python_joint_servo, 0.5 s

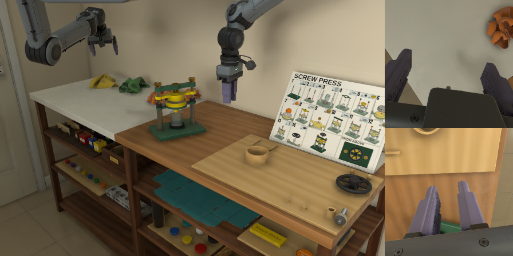R joints 63 67 -105 122 -59 -29 70, 279 -313 243, -1 0 -100, -93 37 1, 26. L joints 12 9 -2 94 3 -73 19, 608 324 320, 54 16 -83, 31 -95 3, 94. Torso joints 781. Base. Camera -896 -480 648, 89 23 -40, 24 -97 -2
right.servo_j([1.097, 1.169, -1.838, 2.122, -1.036, -0.506, 1.214])
right.gripper.move(0.026)
left.servo_j([0.209, 0.165, -0.038, 1.647, 0.053, -1.283, 0.323])
left.gripper.move(0.094)
torso.move(0.781)
base.move(0.000, 0.000, 0.000)

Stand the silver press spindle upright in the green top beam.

right.servo_j([0.953, 1.440, -1.942, 2.163, -0.717, -0.558, 0.480])
left.servo_j([0.209, 0.166, -0.040, 1.646, 0.054, -1.282, 0.324])
